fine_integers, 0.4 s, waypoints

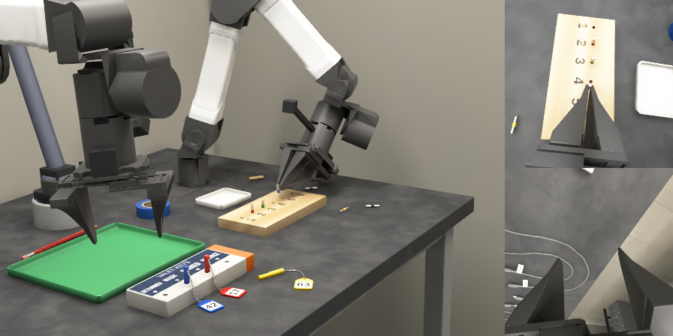R 444 -286 156, 10 -3 -99, 80 60 7, 75. L 303 256 49, -2 -69 -72, -99 9 -6, 4. Camera 1117 -959 495, -56 78 -27, 81 58 -3
44415,-28562,15570,13646,27123,330,7500,30296,25633,4874,16801,-18788,7314,367

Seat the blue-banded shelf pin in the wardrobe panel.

44417,-28557,15563,13640,27144,316,7500,29977,24658,4431,16360,-18807,7044,0
